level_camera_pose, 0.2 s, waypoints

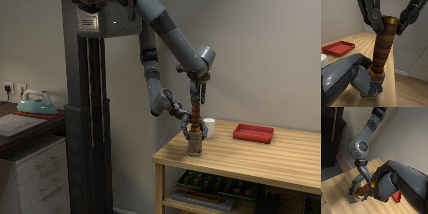R 142 373 1376, 0 100 0, 3 0 100, 21, tips 16 27 123, 25 64 124, 6 65 125, -14 58 121. L 145 519 1377, 11 72 -69, -99 -1 -16, 46, tips 17 -17 123, 26 -78 125, 6 -80 124, -15 -74 121. Base. Camera 601, 0 28 96, 100 0 0
R535593594500600500503500600021t500500500i500500500m500500500r500500500 L536630594511572431401499484046t500500500i500500500m500500500r500500500 B500500500

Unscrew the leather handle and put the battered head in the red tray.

R536593594499600500459500591006t503526491i499484495m500489496 L536630594510571431401499484031t505454482i498527493m500516496r500506499
